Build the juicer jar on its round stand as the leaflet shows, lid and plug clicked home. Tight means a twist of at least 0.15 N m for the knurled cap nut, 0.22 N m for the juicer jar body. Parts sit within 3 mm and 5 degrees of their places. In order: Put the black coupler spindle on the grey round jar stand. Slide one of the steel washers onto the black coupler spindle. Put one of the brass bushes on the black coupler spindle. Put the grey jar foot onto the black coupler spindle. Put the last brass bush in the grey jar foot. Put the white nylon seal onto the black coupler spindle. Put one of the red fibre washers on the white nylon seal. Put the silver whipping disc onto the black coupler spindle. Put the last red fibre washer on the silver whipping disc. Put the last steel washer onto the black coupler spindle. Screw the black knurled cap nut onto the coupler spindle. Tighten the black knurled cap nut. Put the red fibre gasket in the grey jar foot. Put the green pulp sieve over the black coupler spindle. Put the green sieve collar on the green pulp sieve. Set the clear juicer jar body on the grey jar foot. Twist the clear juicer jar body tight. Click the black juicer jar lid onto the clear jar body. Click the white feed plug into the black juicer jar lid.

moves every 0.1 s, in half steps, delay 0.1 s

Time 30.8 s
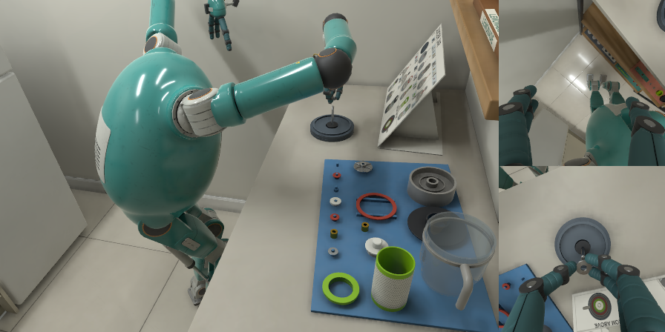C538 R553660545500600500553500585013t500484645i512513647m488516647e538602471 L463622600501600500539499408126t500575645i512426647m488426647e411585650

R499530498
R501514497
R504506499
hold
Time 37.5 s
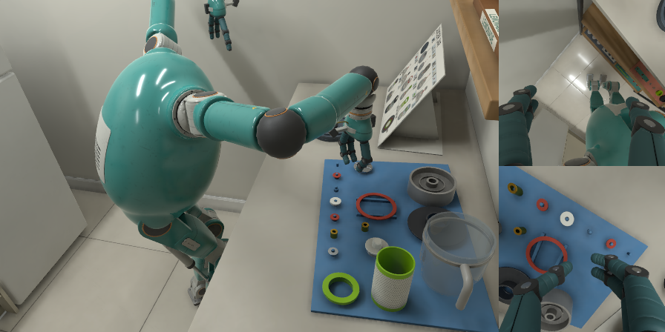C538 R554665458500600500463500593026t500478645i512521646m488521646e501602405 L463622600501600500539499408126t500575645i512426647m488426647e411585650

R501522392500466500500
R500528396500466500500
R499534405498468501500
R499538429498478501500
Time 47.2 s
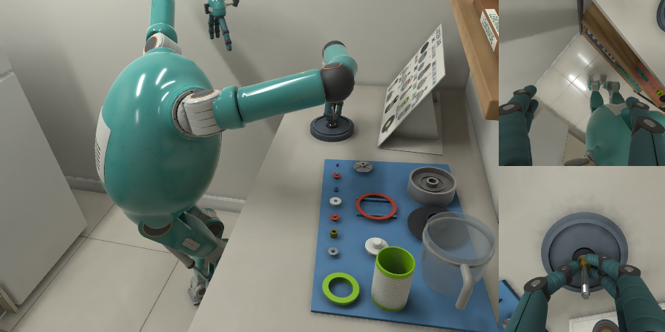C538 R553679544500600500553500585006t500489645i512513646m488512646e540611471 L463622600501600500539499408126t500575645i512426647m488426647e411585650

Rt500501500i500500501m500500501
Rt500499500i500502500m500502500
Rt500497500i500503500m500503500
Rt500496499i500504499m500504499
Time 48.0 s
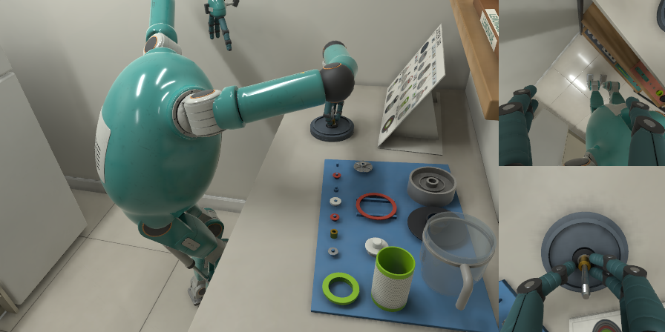C538 R553679544500600500553500585022t500481646i512520646m488520646e540611471 L463622600501600500539499408126t500575645i512426647m488426647e411585650

hold
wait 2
R501482502t500491500i500509500m500508500
R501460502t500483500i500517500m500517500
R500432500t500476500i500524500m500524500
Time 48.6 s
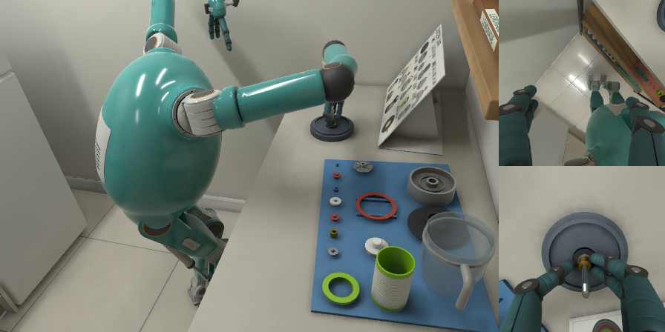C538 R553677544500600500553500585033t500474646i512525646m488524646e540609471 L463622600501600500539499408126t500575645i512426647m488426647e411585650

R501418489t500474500i500526500m500526500
R506430456t500476500i500527500m500527500
R510454420t500473499i500523500m500527499e488472428
R517472401t500480499i500517500m500517500
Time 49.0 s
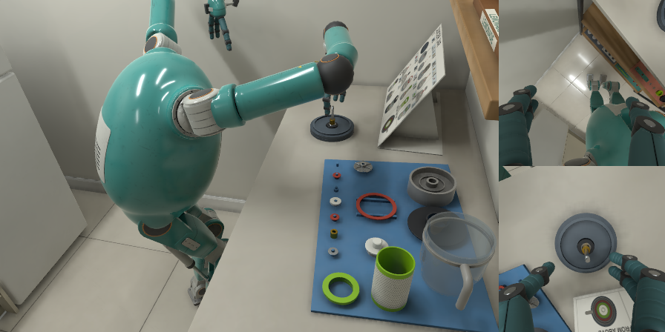C538 R554662538500600500553500585096t500443646i512557647m488557647e538603462 L463622601501600499539499408126t500575645i512426647m488426647e411585650

R522482397t500489500i500513500m500512500
R528492397t500495500m500505500
R532494398501498502500t500498500
R536498401
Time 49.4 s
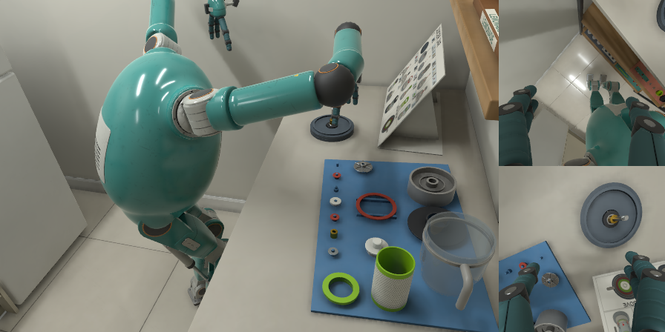C538 R558658518500600500553500585126t500427646i512573647m488573647e534602447 L463622600501600500539499408126t500575645i512426647m488426647e411585650

R542500401e470496438
R547502403
R550502406498498501500
R553506410
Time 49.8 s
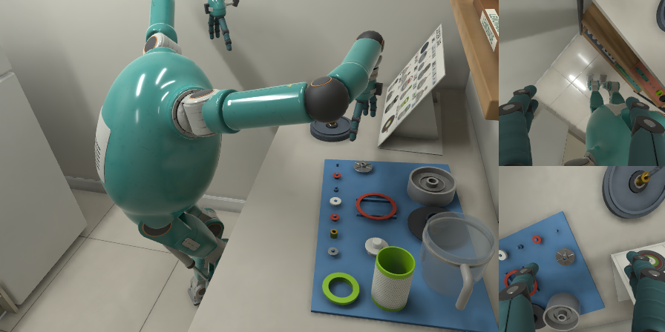C538 R569658494500600501552499585126t500426645i512573647m488573647e527603430 L463622600501600500539499408126t500575645i512426647m488426647e411585650

R558508410
R563510413
R566512416
R568514421499498498500
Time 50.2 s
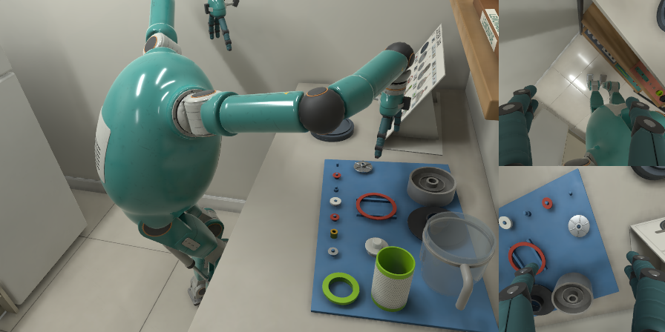C538 R582660474499600500552500586126t500426645i512573647m488573647e525605426 L463622600501600500539499408126t500575645i512426647m488426647e411585650

R571518425e512508515
R573524430
R572530439
R555536458
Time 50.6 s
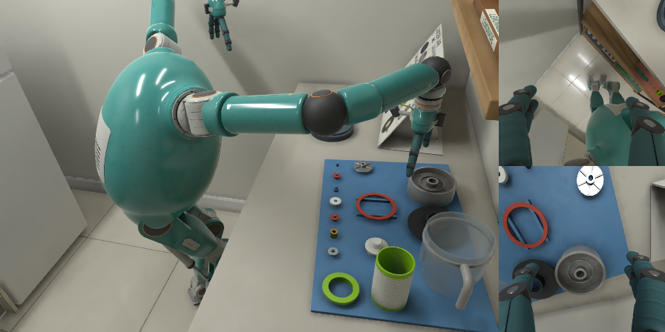C538 R596664460499600501551500586126t500426645i512573647m488573647e528608429 L463622600501600500539499408126t500575645i512426647m488426647e411585650

R535538477
R516528490
R506516498
hold
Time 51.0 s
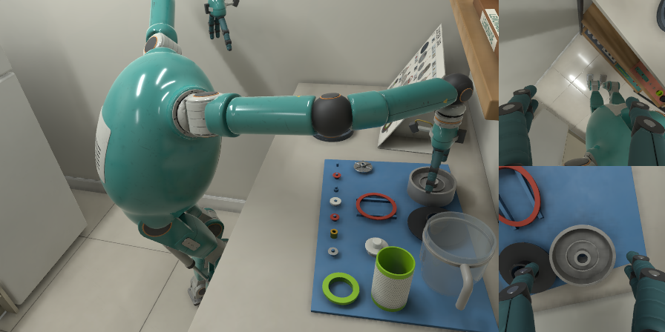C538 R604671453500600500551500586126t500426645i512573647m488573647e532613435 L463622600501600500539499408126t500575645i512426647m488426647e411585650

R501504502
hold
hold
hold
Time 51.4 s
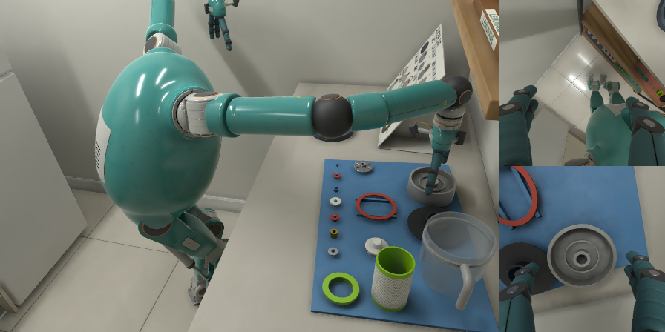C538 R605672453500600500551500586126t500426645i512573647m488573647e532613435 L463622600501600500539499408126t500575645i512426647m488426647e411585650

R498514501
R498530501
R498532501
R500526500
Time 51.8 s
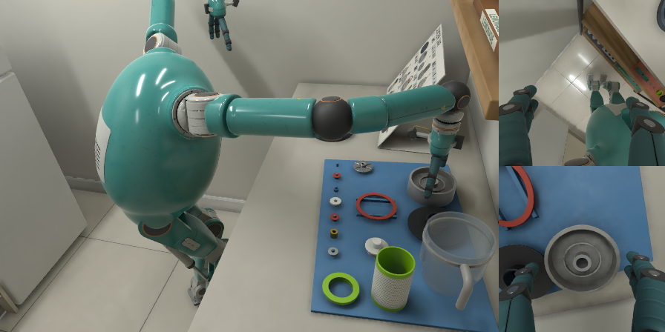C538 R604676453500600500551500586126t500426645i512573647m488573647e532614434 L463622600501600500539499408126t500575645i512426647m488426647e411585650

R500514500
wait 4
Rt500504500i500497500m500496500
Rt500505500i500496500
Rt500505500i500496500m500496500
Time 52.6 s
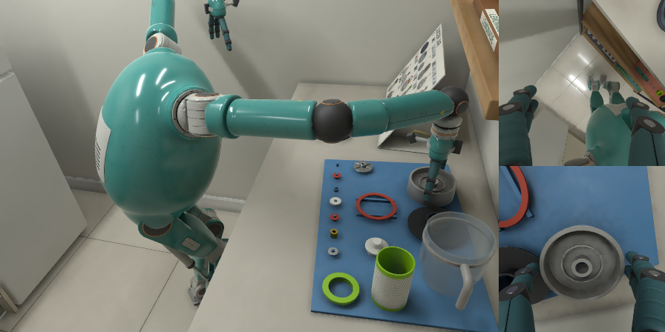C538 R604679454500600500551500586123t500429646i512570647m488569647e532616434 L463622600501600500539499408126t500575645i512426647m488426647e411585650

Rt500504500i500497500m500496500
Rt500503500i500497500m500496500
Rt500503500i500497500m500496500
Rt500503499i500497499m500497499
Rt500498500i500497500m500501500
Ri500497499
Rt500501501i500501500m500498501
Rt500513503i500492502m500489502
Rt500525503i500483503m500480502
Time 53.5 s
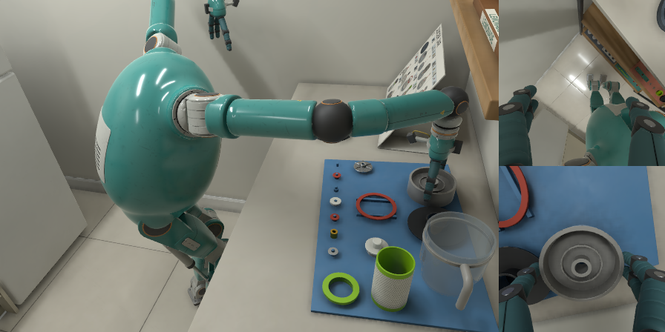C538 R604679454500600500551500586114t500433646i512564647m488564647e532616434 L463622600501600500539499408126t500575645i512426647m488426647e411585650

Rt500532501i500476502m500475501
Rm500475502
hold
Rm500475502
hold
R500498500
R500486500
R497470503
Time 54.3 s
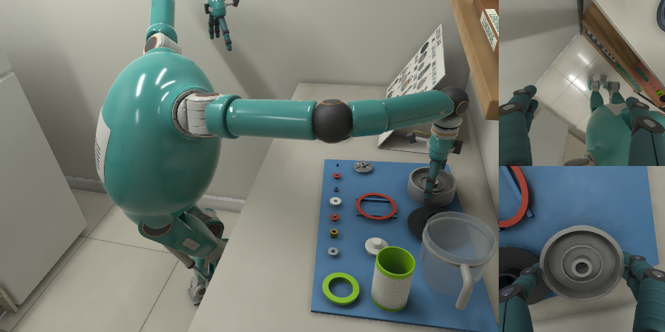C538 R604679454500600500551500586109t500436646i512562647m488563647e532615434 L463622600501600500539499408126t500575645i512426647m488426647e411585650

R478454516
R457448534e477464470
R440450548e476464468
R434456559e476470474
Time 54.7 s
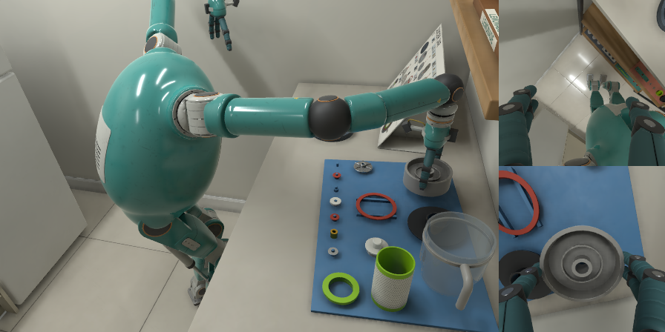C538 R600670457500600500551500586109t500436646i512562647m488563647e529611431 L463622600501600500539499408126t500575645i512426647m488426647e411585650

R434462567
R434466572501502502500
R435468575
R440468578
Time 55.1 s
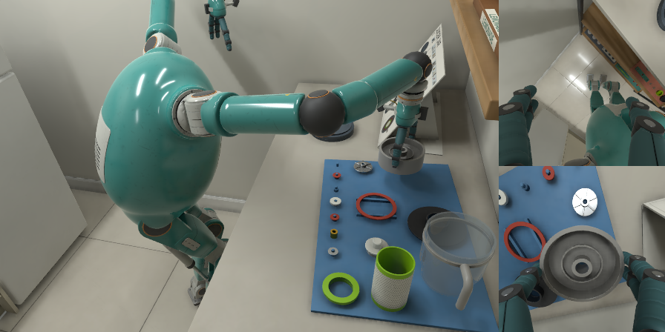C538 R583661473500600500551500586109t500436646i512562647m488563647e525605426 L463622600501600500539499408126t500575645i512426647m488426647e411585650

R443472581
R447472584e512482528
R451474585501502502500
R452476588
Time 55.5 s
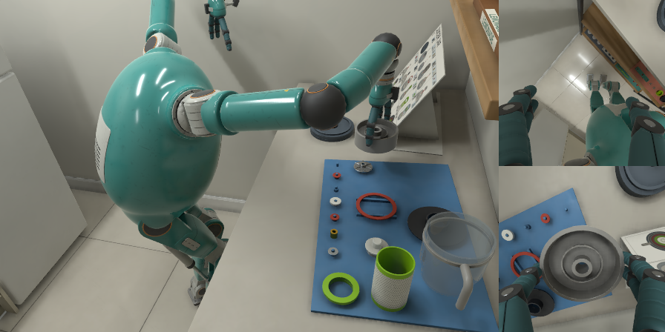C538 R572655489500600500552500586109t500436646i512562647m488563647e526602430 L463622600501600500539499408126t500575645i512426647m488426647e411585650

R455478592
R460480592500500500500
R462482593e523486566
R468484596e520486569
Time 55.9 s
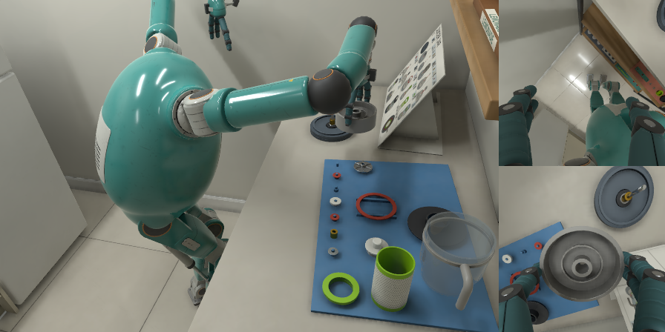C538 R562650509500600500552500585109t500436646i512562647m488563647e531600441 L463622600501600500539499408126t500575645i512426647m488426647e411585650

R473486598e519488578
R476492597500502500500e516492583
R481498598e512496585
R486508594e510502583
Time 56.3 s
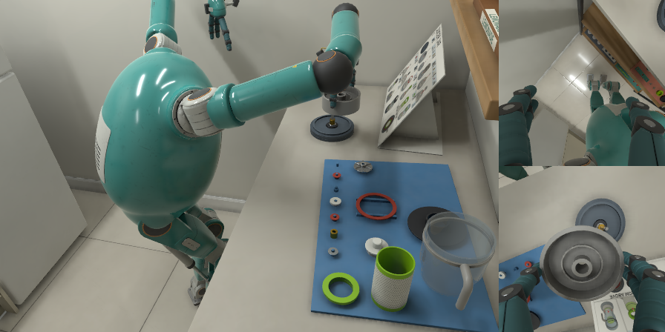C538 R555648530500600499553501585109t500436646i512562647m488563647e536597458 L463622600501600500539499408126t500575645i512426647m488426647e411585650

R493520566502500499500e505506557
R497532535
R500528513
R501514502
